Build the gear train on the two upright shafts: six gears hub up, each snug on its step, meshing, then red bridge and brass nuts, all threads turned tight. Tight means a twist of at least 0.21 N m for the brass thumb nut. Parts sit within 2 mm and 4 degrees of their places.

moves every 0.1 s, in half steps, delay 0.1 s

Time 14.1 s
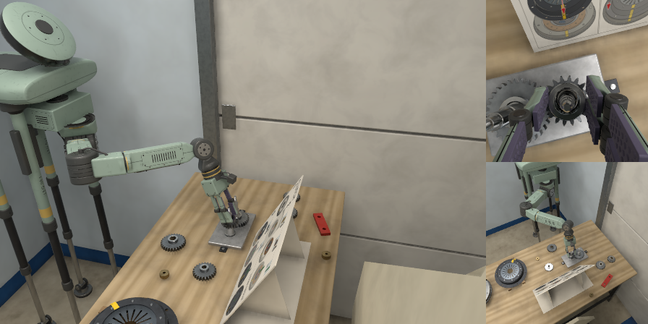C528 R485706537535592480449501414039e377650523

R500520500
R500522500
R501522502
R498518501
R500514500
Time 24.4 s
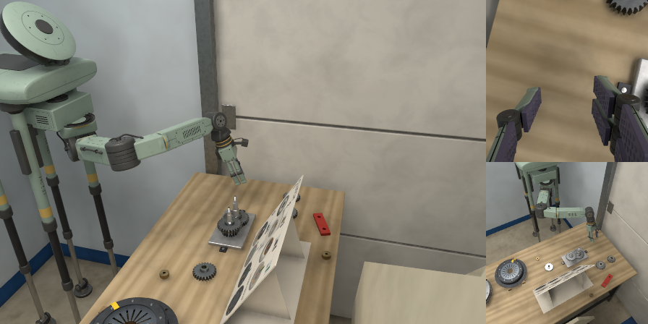C528 R495703597536593498495499400055e404648541

R507526546500492500500
R504516528499494498500
hold
hold
R500500500
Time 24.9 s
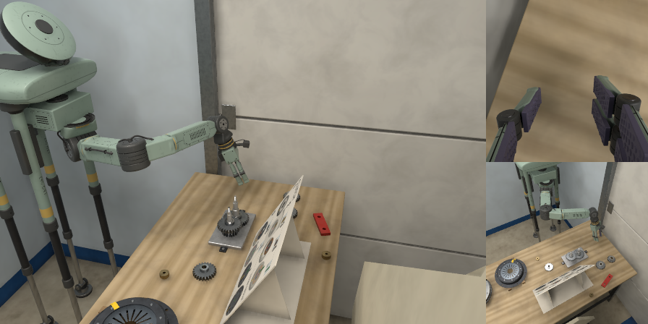C528 R497711610538593501504499400055e410651546

hold
B503500500
B513501500
B527502500
R504504499 B540503499
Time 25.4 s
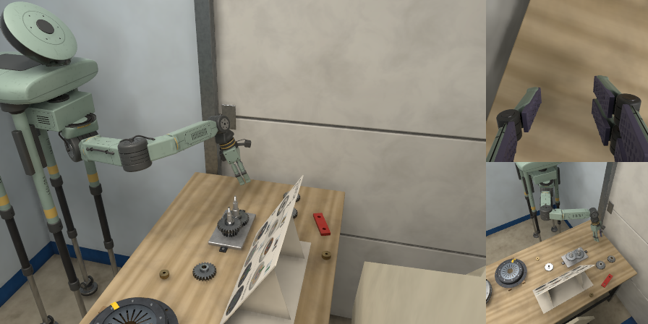C528 R498711610538593501504499400055e412652545

B551504499
B557504499
B559504500
B557504500
B554504499
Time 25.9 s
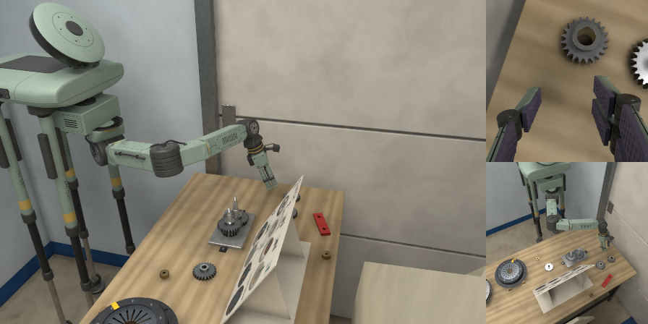C528 R525711601537593501503499400055e438652536

B545503499
B534502500
R496496501500500500500 B521501500
R498498501 B508501500
hold
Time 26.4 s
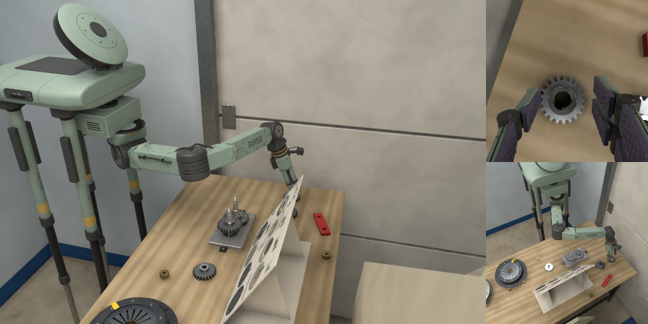C528 R547712593537593501503500400055e459652529

hold
hold
hold
hold
R500502500500500500496
R499520504
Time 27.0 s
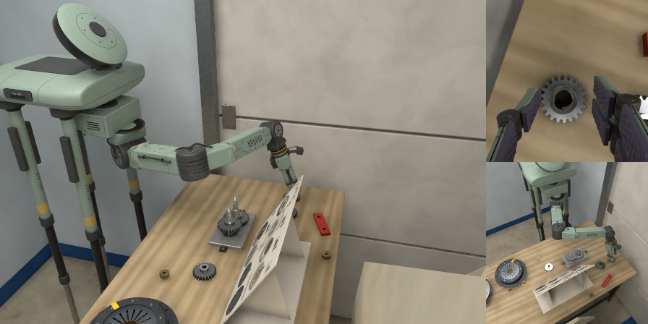C528 R546711594537593501503500400055e459652530

R496538507500500500489
R497538505
R499530502500500500479
R500518500
R500510500
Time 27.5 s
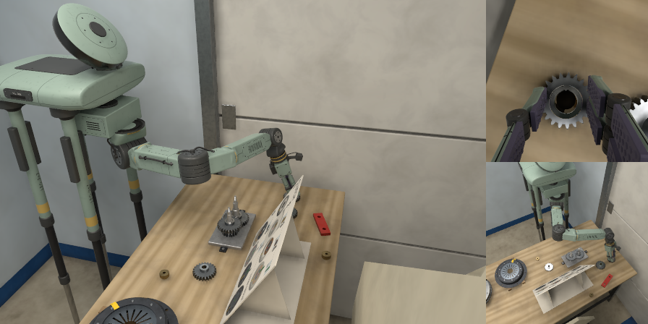C528 R546718595537593501503500400043e460655530

hold
hold
R499482498
R497458497
R489430491502502499500
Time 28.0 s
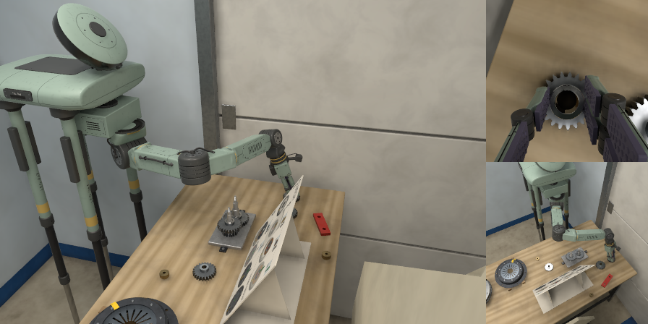C528 R546719595537593501503500400036e460655530

R474416481500504500500
R453424466500508500500
R437444456500512500500
R429456448500512500500
R424460447500512500500
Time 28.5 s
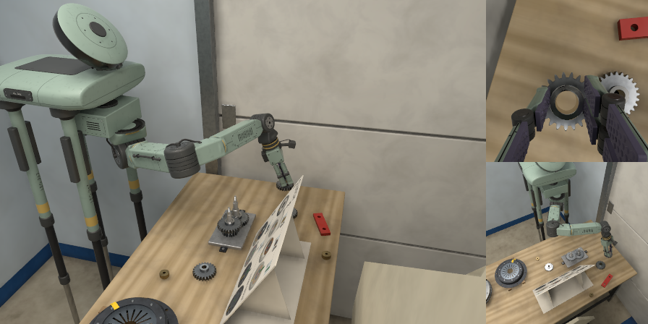C528 R536700588538593499497500400036e450645523

R424462445498514501500
R424462445499514502500
R422462446501514502500
R424464445501512502500
R423470443500512500500
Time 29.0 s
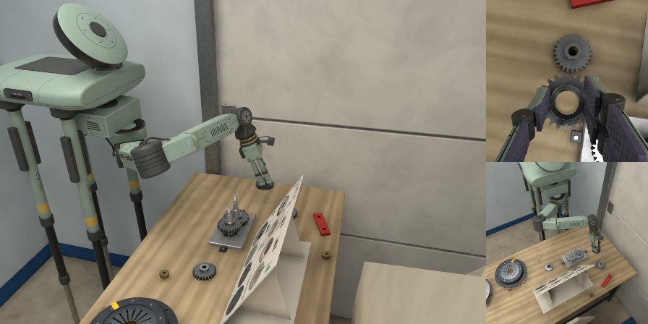C528 R516690573537593494485500401036e429638512

R419478442500512500500
R424488447501510502500
R432498451499508502500e424518481
R447502461499506502500e439520484
R465504473e456512492
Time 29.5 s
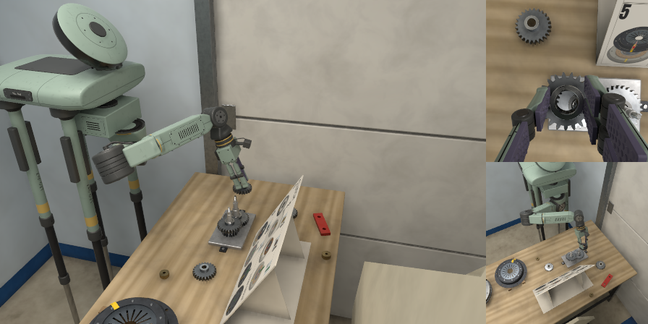C528 R495685558536593490475500403036e405639505

R484502488500502500500
R495500497
hold
hold
R500514500500490500500
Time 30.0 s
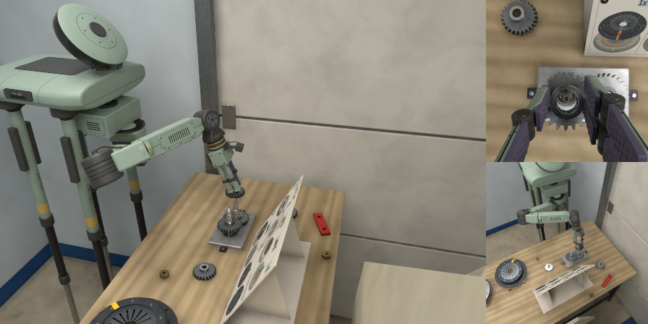C528 R491686554536593490474499404036e399641504

R500530500500482500500
R500550500
R500562500500496500500
R500554500
R500536500
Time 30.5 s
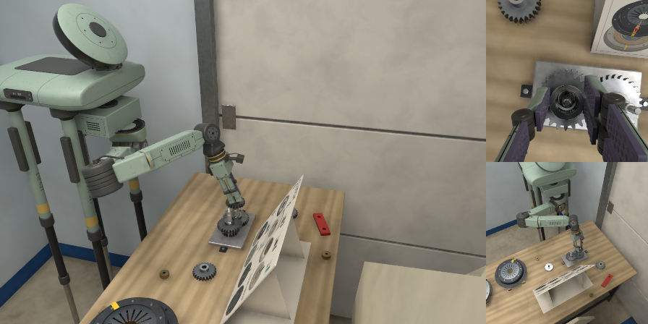C528 R491698554537593493482499402036e398647502

R498526501
R498520501
R500522500
R500522500
R498520501
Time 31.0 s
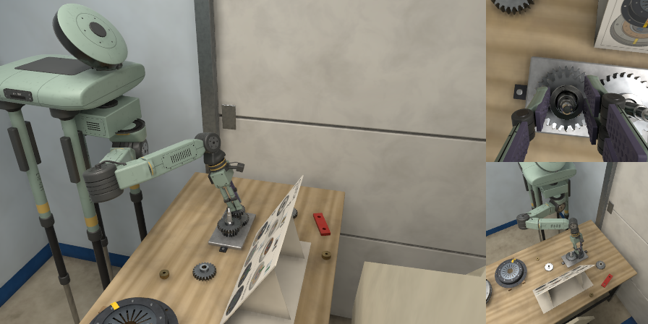C528 R491706554537593493482499402036e398650501

R498514501
R500506500
hold
hold
R500504500502500499513
hold
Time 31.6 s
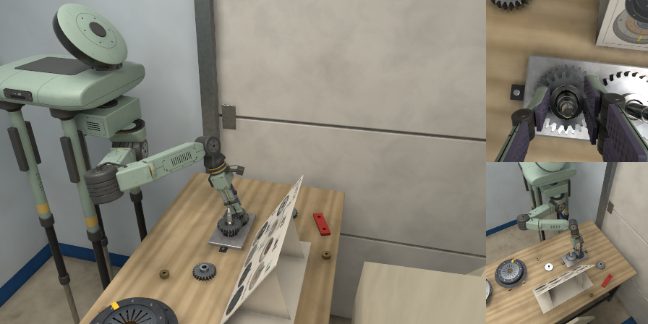C528 R491708554537593492482499402036e399652501

hold
hold
hold
hold
R500488500
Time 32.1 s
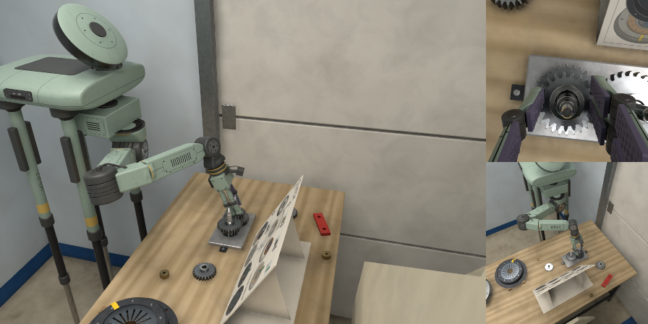C528 R491709554537593493482500402049e398652501

R500466500
R500442500
R504420501
R524420505
R554444515501498502500
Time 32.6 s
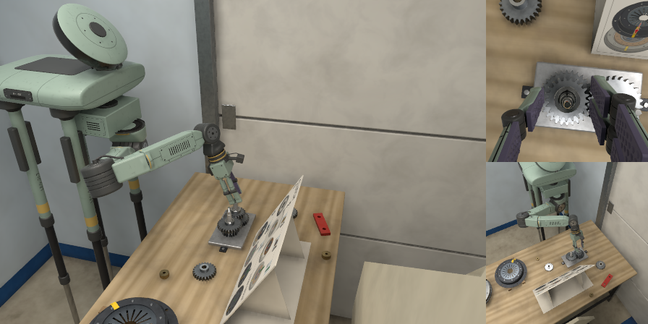C528 R492694554537593493482500402049e398647502

R579476523
R591506526499498502500
R591528528500498500500
R589544526500498500500
R584556524
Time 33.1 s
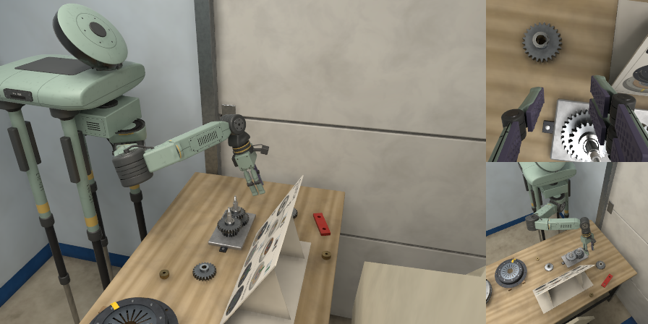C528 R511692560535593494483500401049e419642507

R577562521499498498500
R573564521
R571562521502498499500
R559550518
R541536511499498498500
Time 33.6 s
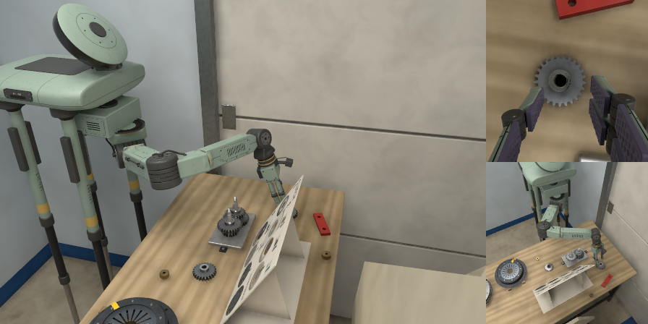C528 R532708567534594495485500401049e440649514

R523522506
R509510504
hold
hold
hold
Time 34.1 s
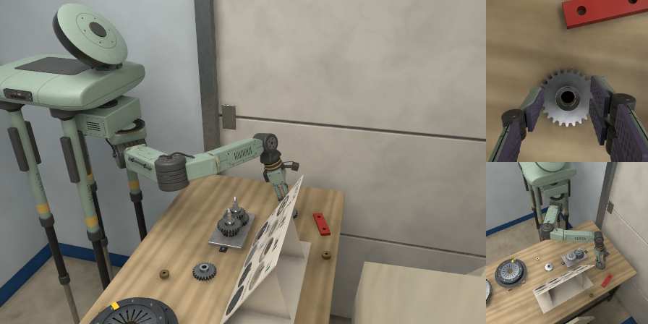C528 R538713569535593495486500401049e445652517

hold
R499516498500502500495
R501530498500502500489
R502532499
R500524500500500500475
R498514501
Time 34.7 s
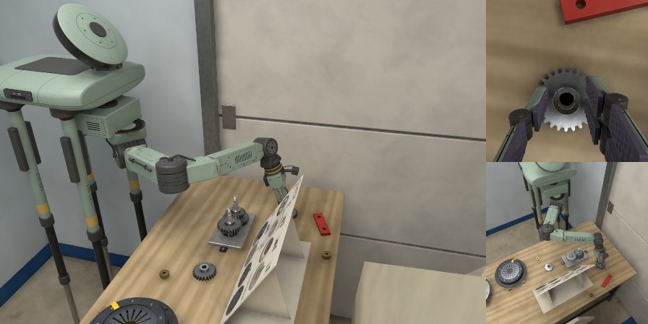C528 R539718568535593495485500401038e445655516

R500508500
hold
hold
R500480500e498498499
R498454499
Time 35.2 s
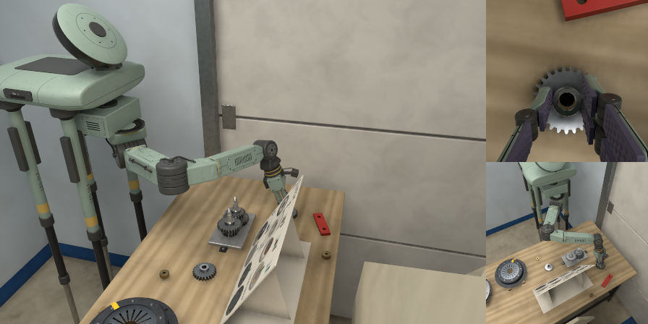C528 R538719568535593495485500401031e445655516

R484424494500504500500
R466406491499508498500
R444412485499512498500
R425424478500516500500
R416434475501518502500
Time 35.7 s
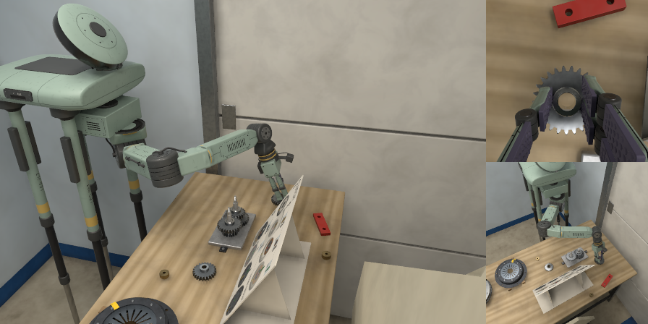C528 R533703567535593493481500402031e439646514

R412440476501518502500
R408450477500518500500e425476480
R405460473498518501500e430508473
R407478473501516502500e431522472
R411492474501514502500e427514478
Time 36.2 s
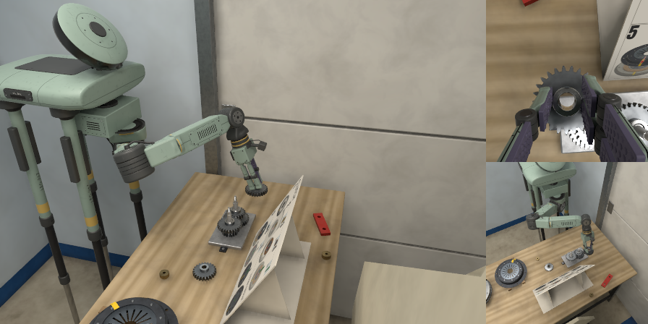C528 R507686559534593487463500407031e419640508

R427498479500512500500e435508485
R452502487e457504494
R477502494501504502500
hold
hold
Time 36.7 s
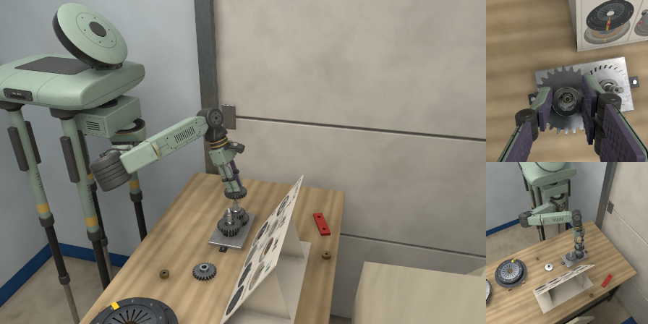C528 R491686554532593485456501410031e404643504

hold
R498510499500498500500
R498524499
R498528501
R498526501
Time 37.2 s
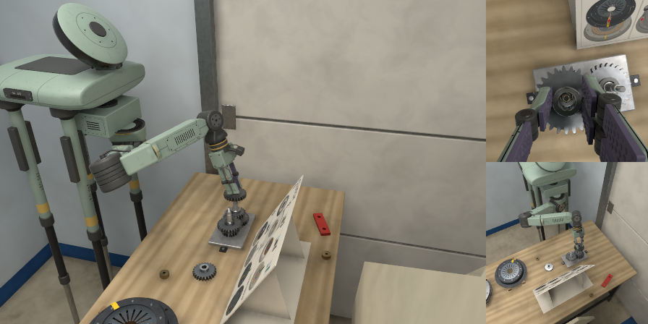C528 R491689554532594485456500410031e404644503

R498522501
R500518500
R498516501
R498518501
R500522500
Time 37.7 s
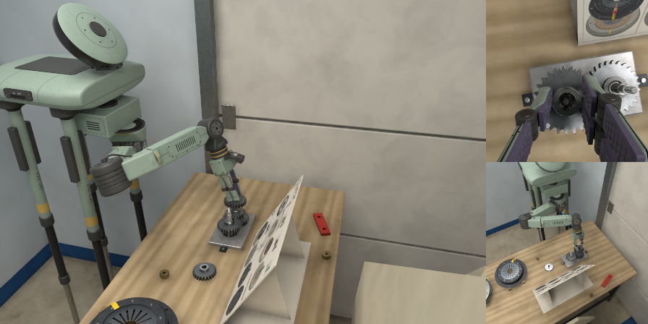C528 R490696554532594485456500410031e404647503

R500524500
R500520500
R498514501
R498506501
hold
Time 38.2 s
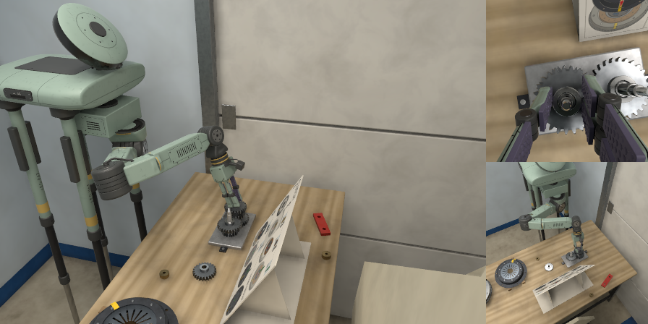C528 R491702554532593485456500410031e405649502

hold
R500504500500500500512
hold
hold
hold
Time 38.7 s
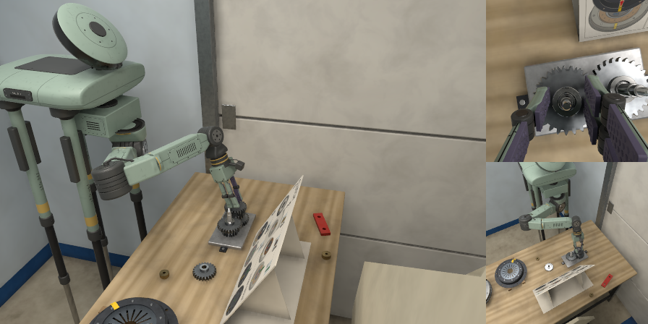C528 R491702554532593484456500410040e405649502

hold
hold
R500490500
R500468500
R495448489500502500500
R488434472500506500500
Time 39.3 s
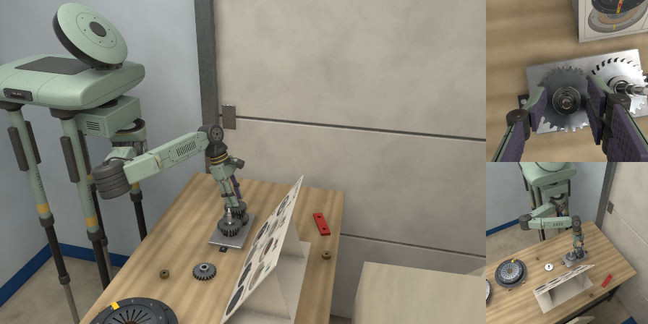C528 R490701554532593484456500410043e404648502

R481444449501512502500
R470470425501516502500
R466492410501520502503
R464500404501522502500e432524497
R462508405501520502500
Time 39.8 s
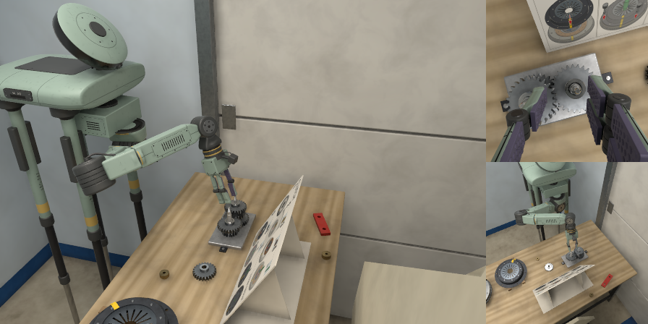C528 R484688538529594481446500416044e391646502

R463518409500520500500
R464530413498520501500
R468544418499518502500
R469554422501518502500
R470560425500518500500
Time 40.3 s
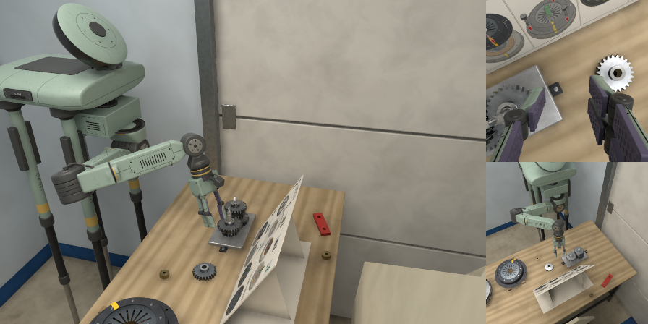C528 R475695513524594477431500428046e374653503

R471560429500516500500
R475558434500514500500
R479548448498512501500
R485534463498508501500
R491518478500506500500
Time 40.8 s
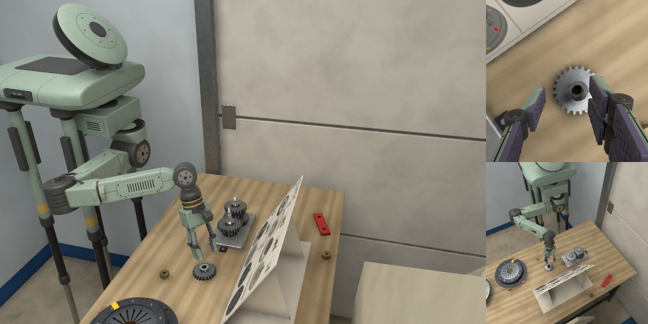C528 R468711495520594474421500438046e365662504

hold
hold
R500500500
R500500500
R501508502501500502495
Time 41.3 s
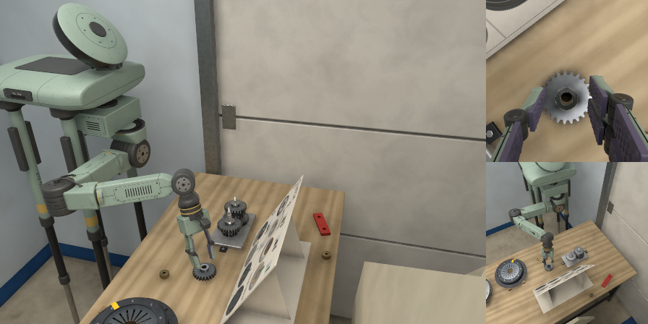C528 R466713492520594474420500440046e364664504

R501522502
R501532502498500501490
R500530500
R500518500500500500479
R498510501
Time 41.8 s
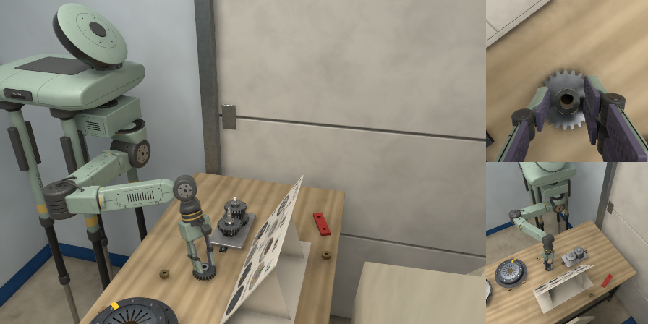C528 R467719492519594473420499440036e365666504

R500504500
R500502500
hold
hold
R500478500
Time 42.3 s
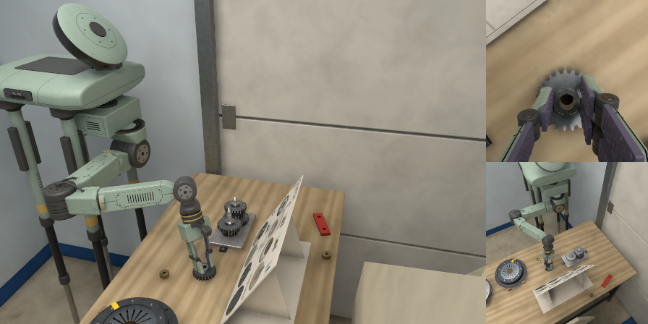C528 R466720492519595473420499440028e365667504

R501452504500498500500
R506426515500496500500
R513412532500492500500
R523416552500486500500
R532428568500480500500
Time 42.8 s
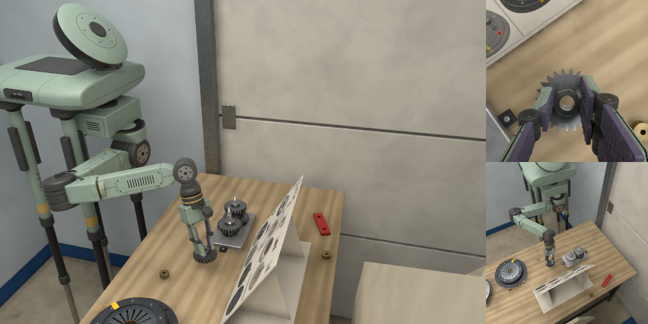C528 R468703497520595475422499437027e366659504

R536436579498476501500
R536442581500476500500e546474493
R540450586500478500500
R540462586500478500500
R538476589500480500500
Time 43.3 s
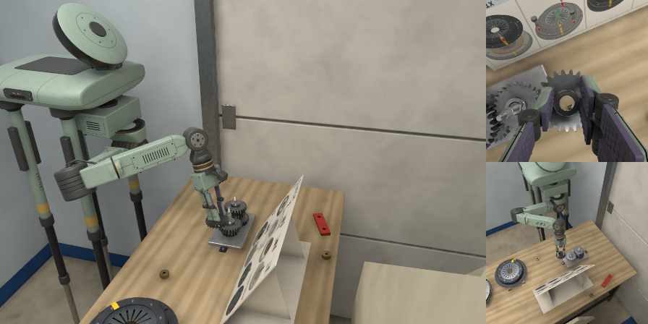C528 R478688519524595479438499422027e378650503

R537490583500484500500
R529500564499488498500
R519502543502492499500
R508500521502496499500
hold
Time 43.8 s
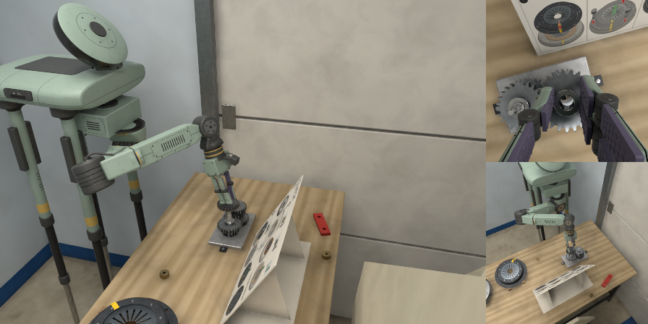C528 R486687537527595482448499415027e392645503

hold
hold
hold
R499506498500508500500
R501514498500516500500
R500518500500512500500
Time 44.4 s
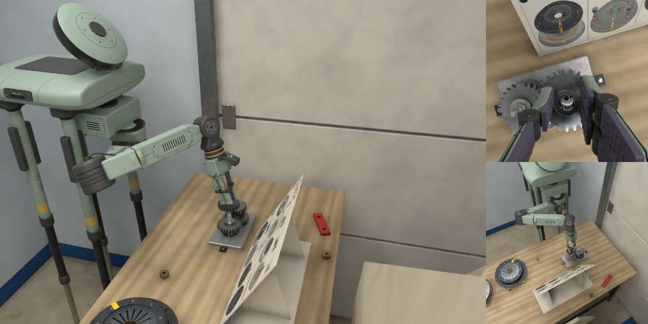C528 R486688537526595481444499417027e393645503

R498522501
R500520500
R500518500
R500516500
R498514501
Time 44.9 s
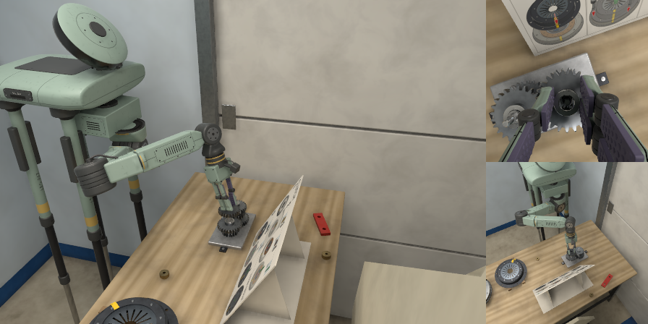C528 R486694537526595480441499419027e393646502

R498516501
R500518500
R500518500
R498520501
R498518501
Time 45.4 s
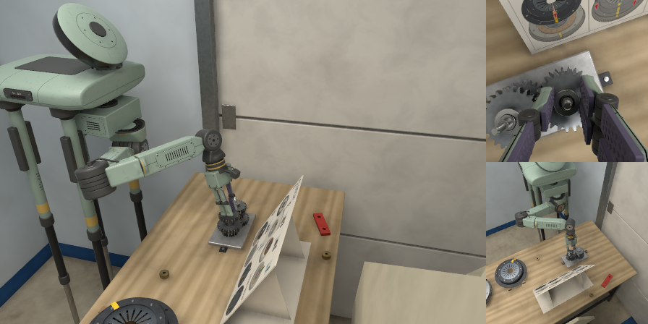C528 R486700537526595480441499419027e393648502

R500512500
hold
hold
R500502500500500500513
hold
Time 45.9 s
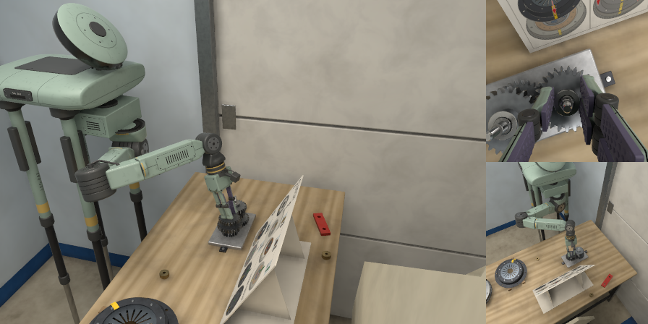C528 R486702537526595480441499419027e393650501

hold
hold
hold
hold
R500496500
R500476500
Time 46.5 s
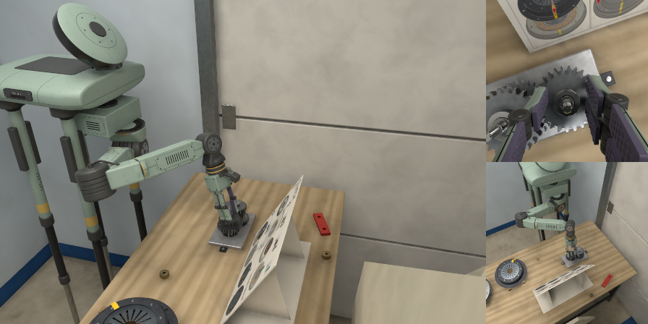C528 R486702537526595480441499419040e393650501

R502454501500502500504
R519440507500506500500
R543436519500512500509
R569462536500522500500
R588494552498528501504e623466529
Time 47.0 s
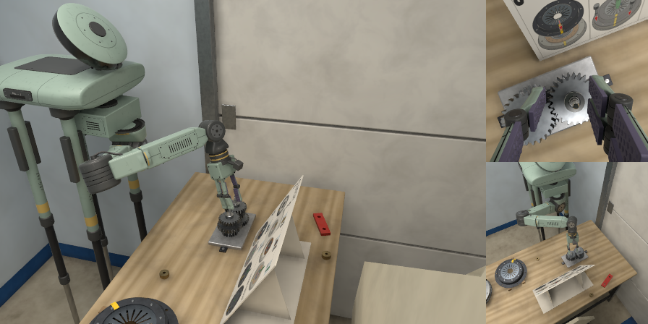C528 R490690538525595479437499422048e399643503

R593518556498530499500e629482535
R593528556499530498500
R591534547499528498500
R592540538499528496500
R595542527497528497500
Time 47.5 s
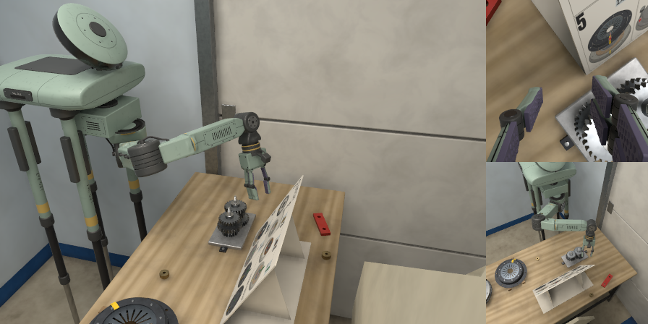C528 R512693552519595473420499440052e432638514

R593542513498528499500
R596542499499528498500
R597544491499528496500
R601546481499528496500
R602546477499528496500
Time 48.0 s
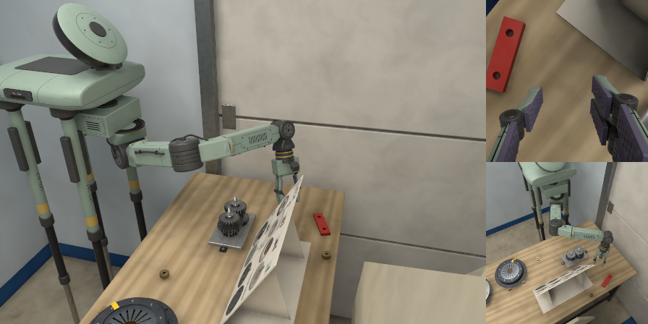C528 R541705556510594467406499466052e457644530

R597542476497526497500
R586538481497522497500
R566530489498518499500
R544522493498512499500
R522512496
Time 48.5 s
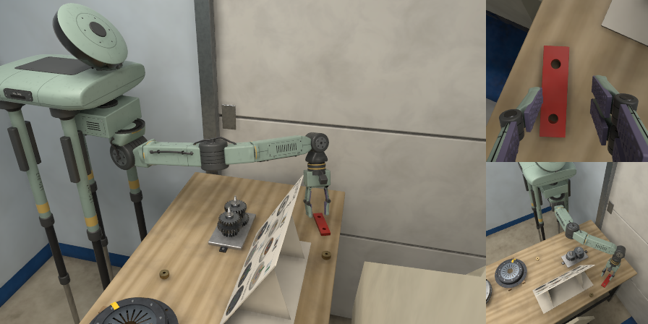C528 R565715552503594465401499489052e475656552

R507504496
R501502498499500498500
hold
R500504500500500500495
R499516498
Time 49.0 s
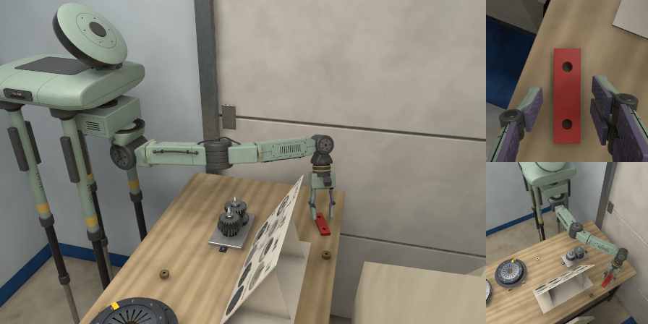C528 R568716552503593464400500492052e477658556

R499530498502500499490
R499534498
R500526500499500498480
R500514500
R499506498
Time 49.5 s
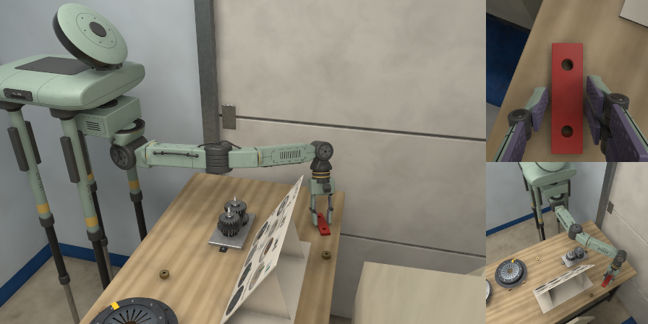C528 R568722551503594465400500492041e477661555

hold
hold
R499478498
R496450499
R476424505500504500500
